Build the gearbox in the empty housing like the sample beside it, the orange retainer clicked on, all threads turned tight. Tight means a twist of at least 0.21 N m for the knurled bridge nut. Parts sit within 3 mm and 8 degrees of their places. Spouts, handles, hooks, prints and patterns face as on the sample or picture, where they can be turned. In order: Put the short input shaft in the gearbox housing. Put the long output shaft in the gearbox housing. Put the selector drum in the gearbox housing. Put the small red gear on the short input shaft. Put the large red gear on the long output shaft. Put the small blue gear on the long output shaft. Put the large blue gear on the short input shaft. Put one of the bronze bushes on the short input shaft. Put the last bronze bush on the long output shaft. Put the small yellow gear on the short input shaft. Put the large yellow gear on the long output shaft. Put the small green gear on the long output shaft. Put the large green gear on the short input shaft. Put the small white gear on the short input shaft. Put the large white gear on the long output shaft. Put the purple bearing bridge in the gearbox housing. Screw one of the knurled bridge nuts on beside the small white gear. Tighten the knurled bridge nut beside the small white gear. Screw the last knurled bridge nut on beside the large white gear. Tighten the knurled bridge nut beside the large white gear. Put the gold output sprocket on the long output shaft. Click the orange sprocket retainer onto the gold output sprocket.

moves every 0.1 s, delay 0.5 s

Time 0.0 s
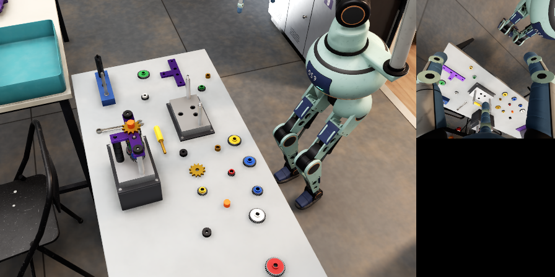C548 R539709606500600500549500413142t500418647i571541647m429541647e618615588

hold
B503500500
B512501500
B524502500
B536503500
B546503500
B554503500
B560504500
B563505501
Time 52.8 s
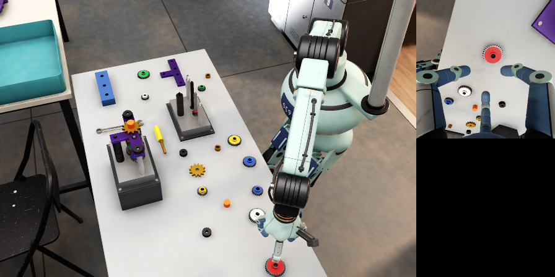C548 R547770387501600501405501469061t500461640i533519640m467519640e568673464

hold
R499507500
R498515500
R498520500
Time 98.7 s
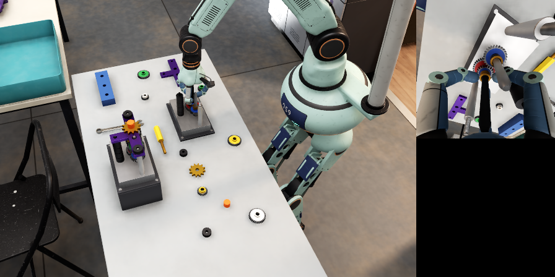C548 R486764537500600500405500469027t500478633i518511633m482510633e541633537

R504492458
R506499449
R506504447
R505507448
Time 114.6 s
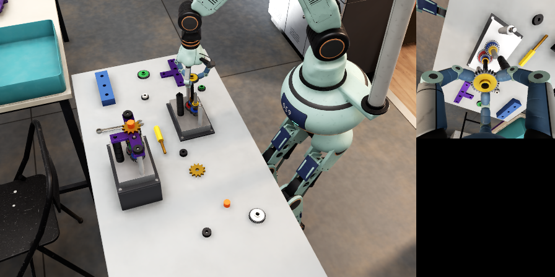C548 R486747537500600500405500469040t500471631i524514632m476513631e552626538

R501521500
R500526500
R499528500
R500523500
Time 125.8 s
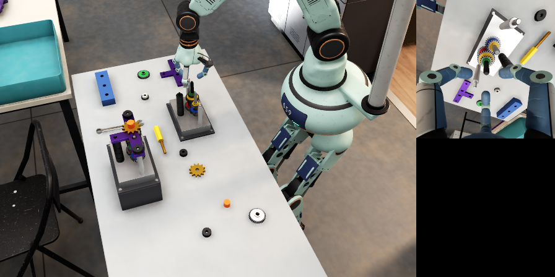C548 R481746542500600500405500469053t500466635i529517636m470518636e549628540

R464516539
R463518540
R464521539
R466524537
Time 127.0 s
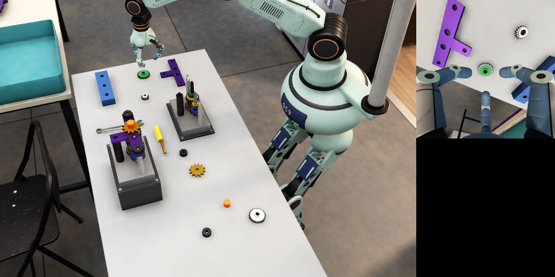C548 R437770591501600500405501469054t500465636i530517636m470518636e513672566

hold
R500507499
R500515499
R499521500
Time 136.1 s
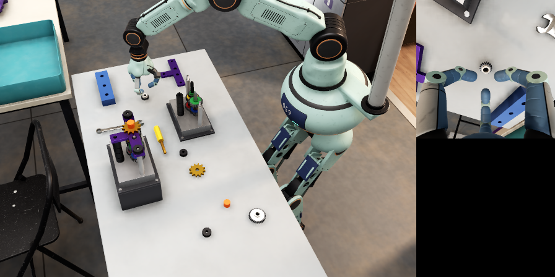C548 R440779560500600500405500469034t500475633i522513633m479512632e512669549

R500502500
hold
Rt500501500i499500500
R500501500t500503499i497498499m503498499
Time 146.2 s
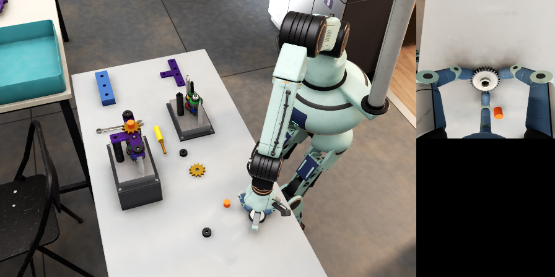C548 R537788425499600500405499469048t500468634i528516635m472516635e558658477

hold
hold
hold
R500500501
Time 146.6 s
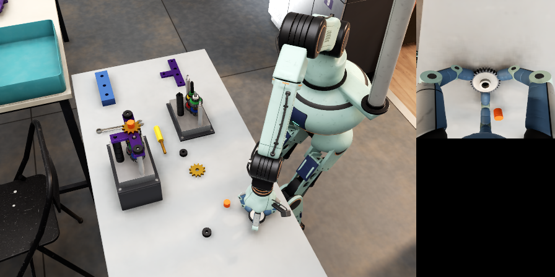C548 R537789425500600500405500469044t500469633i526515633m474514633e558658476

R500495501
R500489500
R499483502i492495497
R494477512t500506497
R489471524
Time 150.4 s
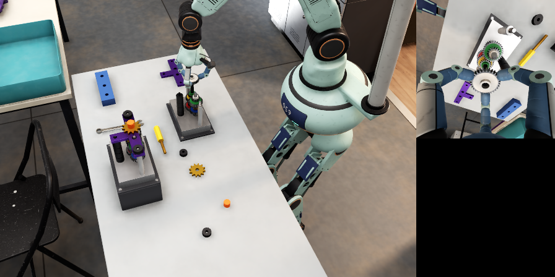C548 R486748537500600500405500469043t500470632i525515632m474514632e551626538

R500514500t500504498i494496497m506497498
Rt500502499i498499499m502499499
Rt500499500i501500500m499500500
Rt500497501i503502501m497501501
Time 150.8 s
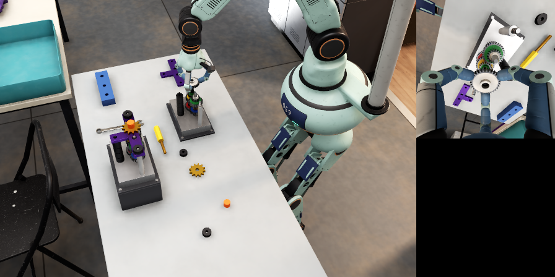C548 R486754537500600500405500469043t500470632i525515632m474514632e548629537

Rt500495504i504502504m496502504
R500499500t500496503i504503504m496503505
Rt500498502i503502503m498502503
R500498500
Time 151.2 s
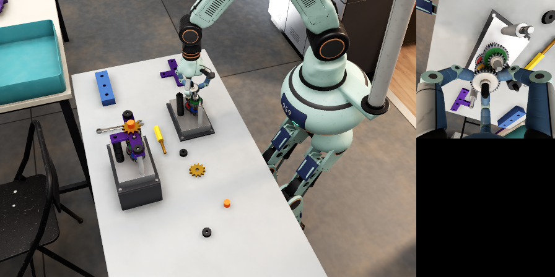C548 R486758537500600500405500469045t500469632i526515632m474515632e545630537

R500488500
R500477501t500501499
R499472505i500499500
R496473513t500500501
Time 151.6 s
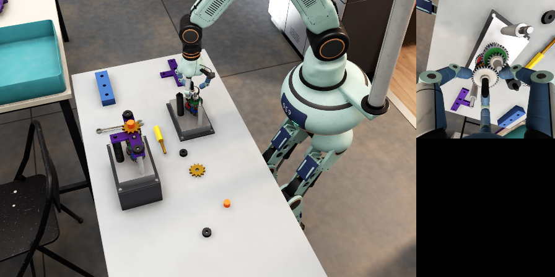C548 R486758537500600500405500469054t500465635i530518636m469517636e546630537

R491481528
R486491541
R482500548
R482507550
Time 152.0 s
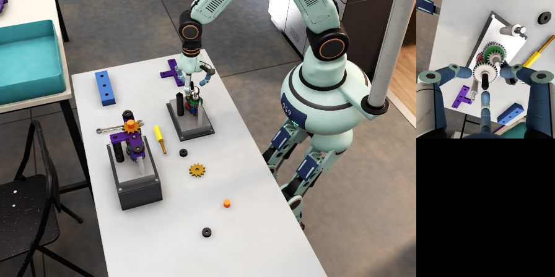C548 R486751537499600500405499469054t500466635i531518637m469518637e550627538

R483512550
R483517550
R483520546501501500500
R484524545
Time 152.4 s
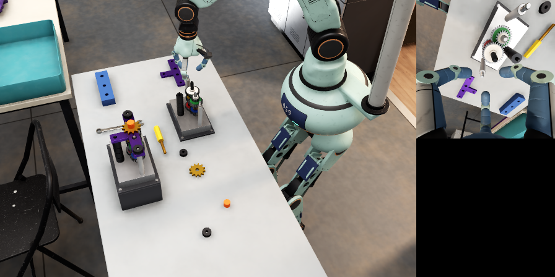C548 R482744551500600499405499469054t500465636i531517636m469518637e549627543

R485529543
R486533541
R488539534
R491542525
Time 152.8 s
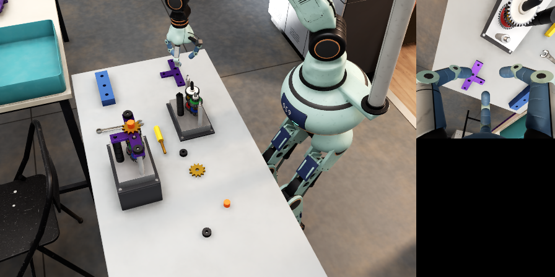C548 R474750572500600499405500470054t500465636i531517636m469518637e539635553

R495536514
R498527505
R500514500
hold
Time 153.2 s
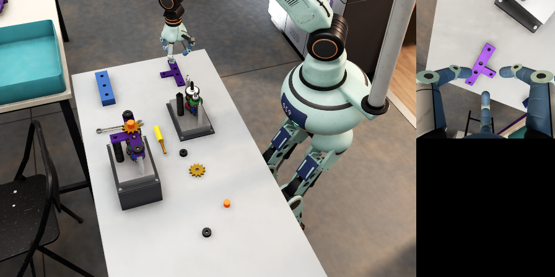C548 R468763591500600500405500470054t500465636i531517636m469518637e528647564

hold
hold
R500506500
R500514500
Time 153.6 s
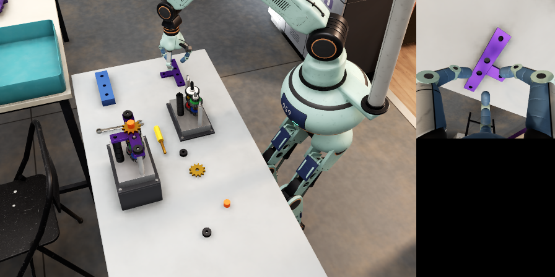C548 R467777596500600500405500470054t500465636i531517636m469518637e523654567

R500519500
R500520500
R500516500
R499511500t500502498i496498496m504498496
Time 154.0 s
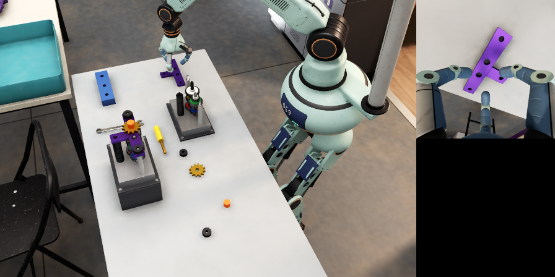C548 R467778596500600500405500470054t500465636i531517636m469518637e523655567

R500508500i498499499m502499499
R500506500t500504498i495498498m505497498
R500506500t500502498i500501500m499500500
R500508500t500500501i497499498m503498498
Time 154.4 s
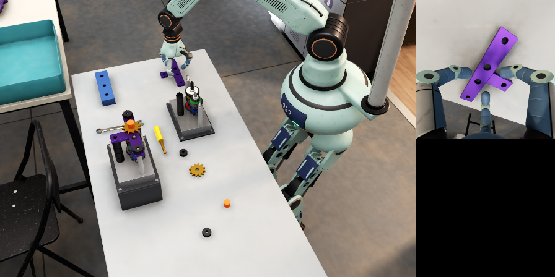C548 R467786596500600500404500470054t500465636i531517636m469518637e520660569

R500508500t500502501i495497498m505497498
Rt500505500i491495495m509495495
Rt500506498i492495496
Rt500506498i494496497m506496497
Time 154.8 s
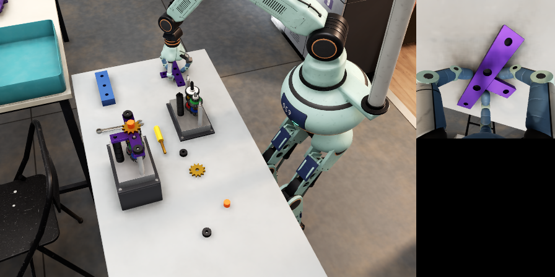C548 R467789596500600500404500470047t500469634i527515634m473516634e519661569

Ri497496499m503496499
hold
hold
R499500500m502496499
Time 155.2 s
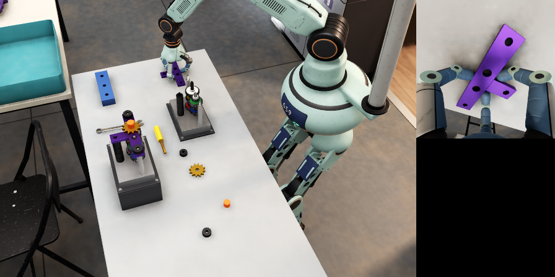C548 R467789596500600500404500470040t500469632i523514631m478514631e519662569

R500495500
R500490500
R501484499
R505473495t500507497i498495498m501495498
R510463490
R517458483
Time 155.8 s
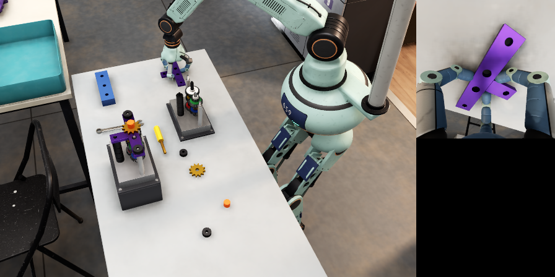C548 R467789596500600500405500470038t500470632i521514631m479514631e519661569

R522460477
R523463472
R524465469
R523468465
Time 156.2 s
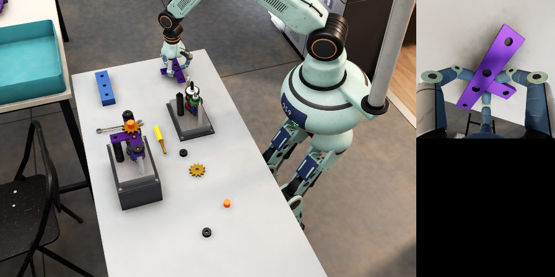C548 R468780595500600500405500470038t500470632i521514631m479514631e524653566

R521471463t500506497i499494498m500495499
R519472460
R516474457
R511477455
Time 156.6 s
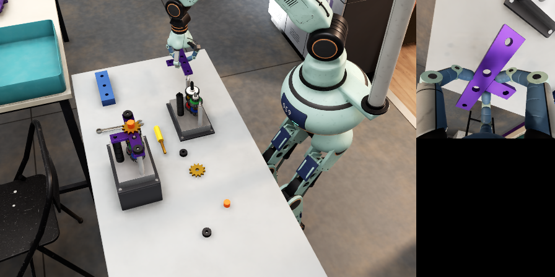C548 R477763584499600501405499470038t500470632i521514631m479513631e536637557

R508478453499499499500
R504481451
R500486451
R496493453
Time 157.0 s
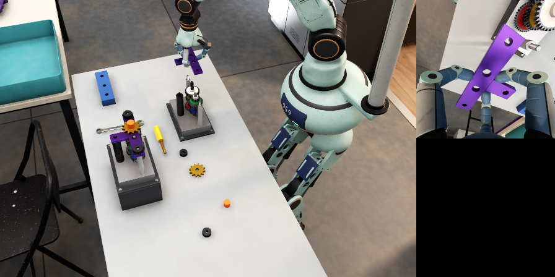C548 R485751568499600501405500470038t500469632i521513631m479513631e549627548

R494501459
R495509472
R496512486
R498509496
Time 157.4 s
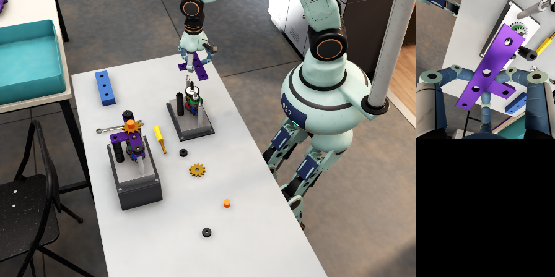C548 R488742544500600501405500469038t500469632i521513631m479513631e556624540

hold
hold
hold
R499504500i500494499m500495499
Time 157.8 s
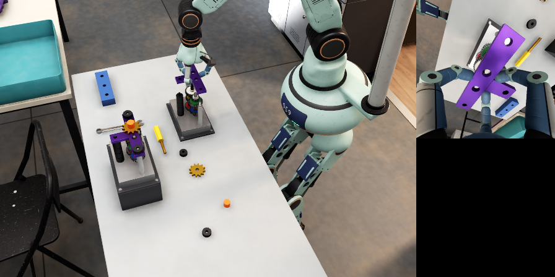C548 R486744532500600500405500469038t500469632i521513631m479513631e553626536

R499508500500499501500
R499510499
R500509499
R500508500
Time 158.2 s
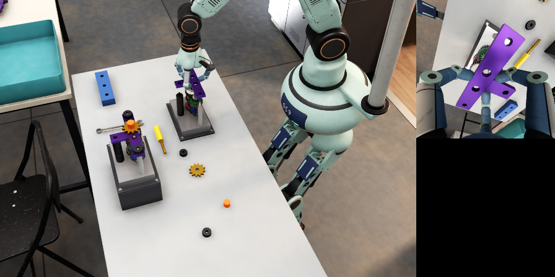C548 R486745531500600500405500469038t500469632i521513631m479513631e552626536

R500508500
R500508500
R500509500
R500510500
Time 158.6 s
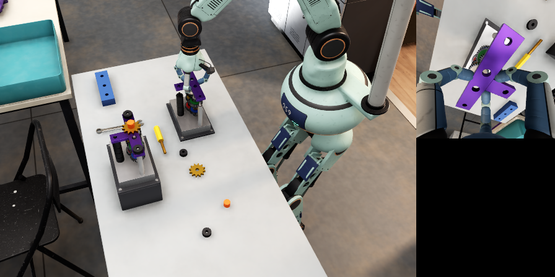C548 R485750531499600500405499469038t500469632i522513632m479513631e550627536

R500510500t500505498i499496499m500497499
Rt500502500i500499500m500499500
R501500500t500499501i501501500m499501500
Rt500497504i503502500m497502500
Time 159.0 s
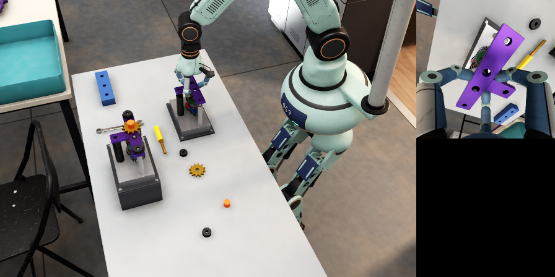C548 R485753531499600500405499469038t500469632i522513632m479513631e548629535

Rt500497504
Ri503501500m497501500
Rt500500499i505502502m495502502
R500498500t500501498m495502503
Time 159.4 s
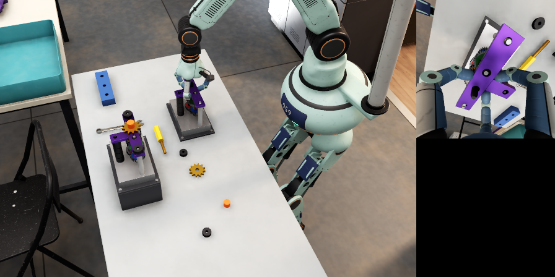C548 R485756531499600500405499469039t500468633i522513632m478513632e546630535

R500490500i504502502
R500483500
R500480500
R500482501
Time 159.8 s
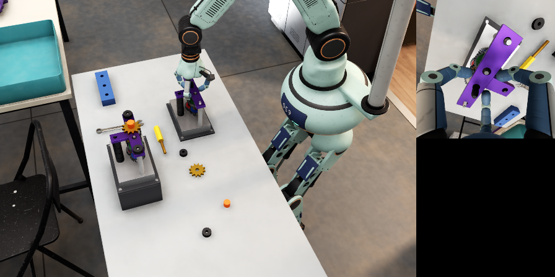C548 R486755531499600500405499469046t500466636i525515632m475515632e547630535

R500489501
hold
hold
hold
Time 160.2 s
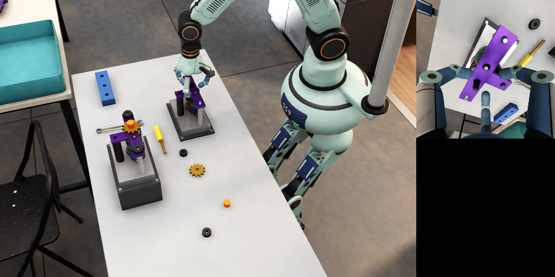C548 R486749531499600500405499469051t500467635i529517634m471517634e550627536

Rt500498502i502501502m498501502
Rt500489508i511506509m489506509
Rt500472513i526515514m474515513
Rt500458510i536521510m464521510
Rt500464504i531518504m468518504
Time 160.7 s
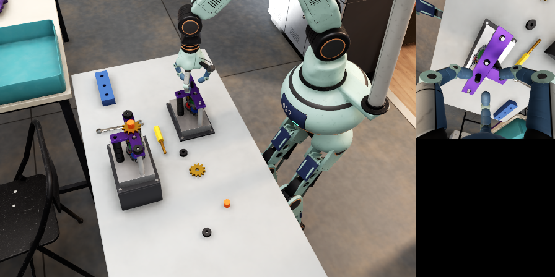C548 R486747531499600500405499469052t500466635i529517634m471517635e552626536

Rt500477499
hold
hold
hold
hold
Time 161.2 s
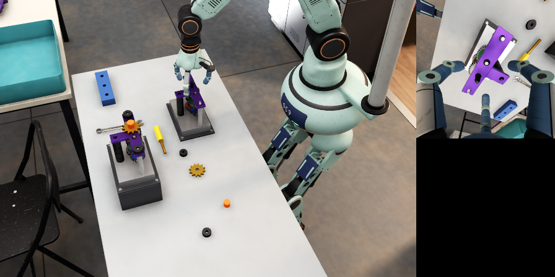C548 R485747531499600500405499469118t500433648i558534648m442534648e552626536

R501493494500498500500t500513500i490494500m510494500
R502487486500496500500
R503488472500492500500t500511499i491495499m509495499
R505493460500487500500t500507499i491495499m508496499
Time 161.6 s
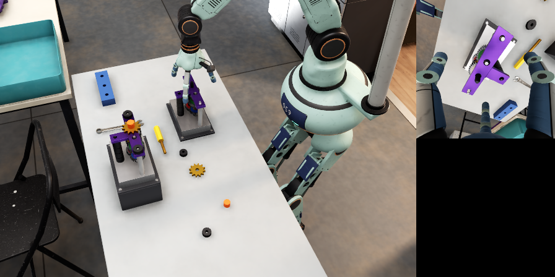C548 R486747531499600500405499469142t500418647i571541647m429541647e552626536

R506499452500485499500t500505500i490494500m509495500
R506503449500484500500t500505500i490494500m510494500
R506505448500484500500t500506500i489494500m510494500
R506506449499484500500t500507500i490494500m510494500
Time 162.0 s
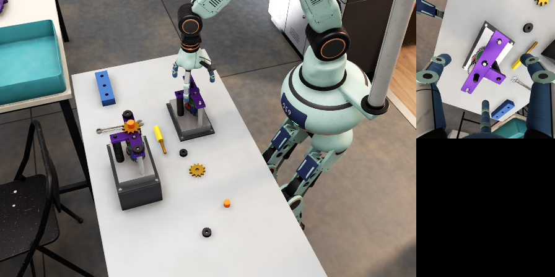C548 R486743525499600500407499462124t500431647i561535647m439535647e554625534

R506508450499484500500t500508500i490494500m510494500
R506509449499484500500t500508500i490494500m510494500
R506510449500484500500t500508500i490494500m510494500
R506511449500484500500t500508500i490494500m510494500
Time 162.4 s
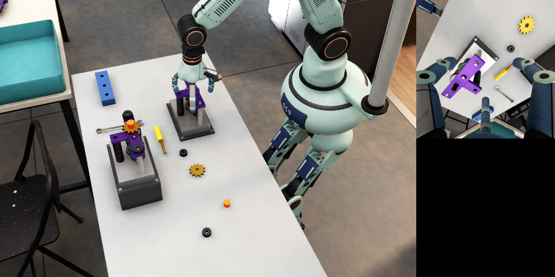C548 R488743506500600501417500444106t500436646i551529647m448530647e554627527

R506512450499485500500t500508500i490494500m511494500
R506512450499485500500t500512500i489494500m511494500
R506513450499484500500t500512500i491495500m511494500
R506514450499484500500t500512500i495497500m505497500
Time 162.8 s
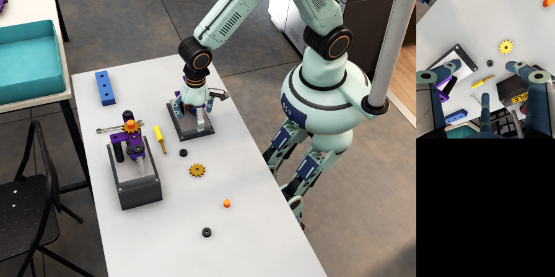C548 R491746484500600500433500426082t500446646i539523647m459523647e551632517

R505514450499485500500t500512500i497498500m504498500
R505515450499484500500t500506500m502499499
R506517451499484500500t500502499i493496498m507496498
R506518452500485500500t500504500i499500500m501499500
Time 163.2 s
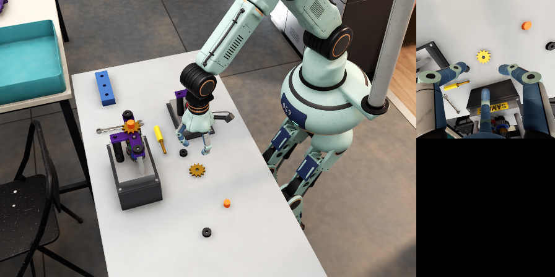C548 R493752462500600501452501412056t500457646i528516647m471516647e548639505

R506519452500485500500t500503499i497498499m503498499
R506521453499486500500t500506499i495497498m505497498
R505524457499487500500t500499500i501500500m499500500
R504526464499489501500t500502500i497498499m503499499
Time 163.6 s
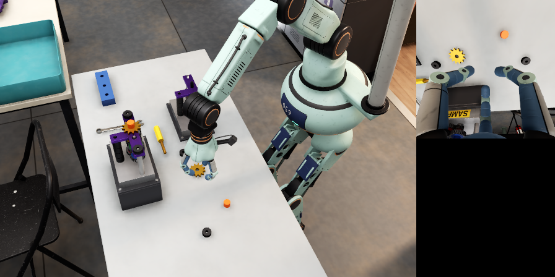C548 R495758440500600500475500403041t500469646i524513647m477514647e545651493

R502524477499493501500t500500501i505503502m495503502
R501520490499497500500
R500512497499499500500
hold
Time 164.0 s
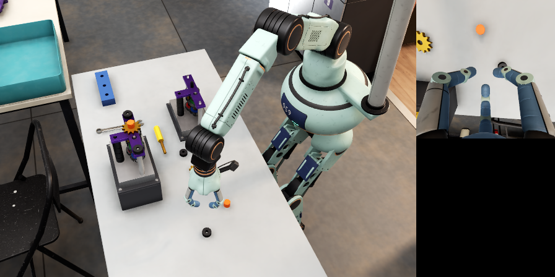C548 R498769417500600501499501400030t500473645i518511645m482510645e544667480

hold
hold
R500507501
R501515500
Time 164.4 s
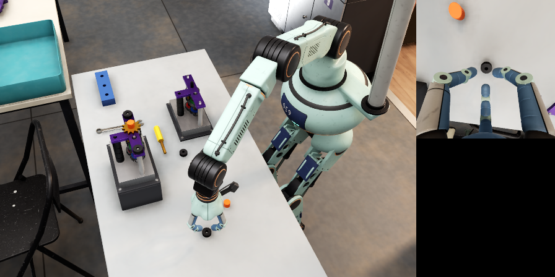C548 R499777411500600500506500400036t500473646i522513647m478513646e544677475

R501518500
R500517500
R500512500
R500507500
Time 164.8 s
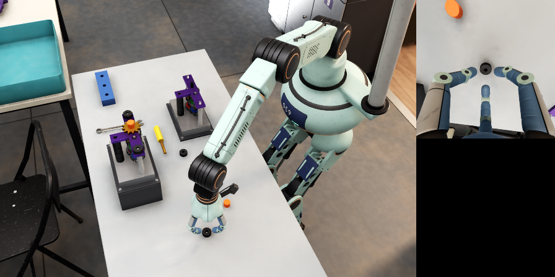C548 R498777411500600500506500400037t500473646i523513647m477513647e544677475

R500503500
hold
Rt500504500i495497500m505497500
hold
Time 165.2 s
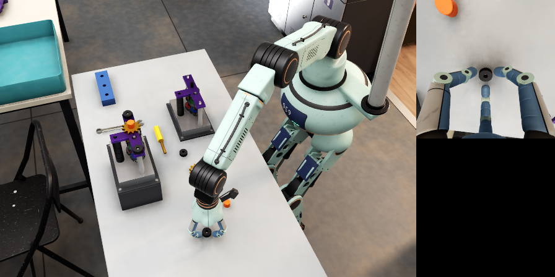C548 R499785411500600500506500400037t500473646i523513647m477513647e543681474

Rt500504500
Rt500504500i495497500m505497500
Rt500504500i495498500m505497500
Rt500504500i495498500m505497500
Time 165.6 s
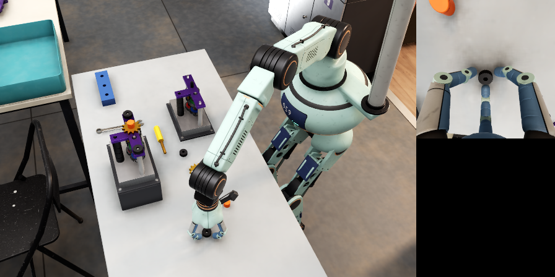C548 R499786411500600500506500400036t500474646i523513647m477513647e543681474

Rt500502499i497498498m503498498
Rt500505498i492496496m508495496
Rt500509496i488493493m512493493
Ri487493493m513493493
